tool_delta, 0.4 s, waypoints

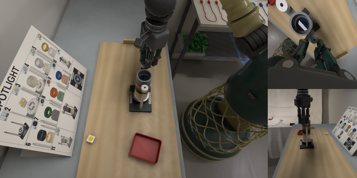R 79 445 401, 0 100 0, -51 0 86, 25. Camera 655, 4 85 52, 100 -5 0

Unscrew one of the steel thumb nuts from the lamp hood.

R505514500501500414491
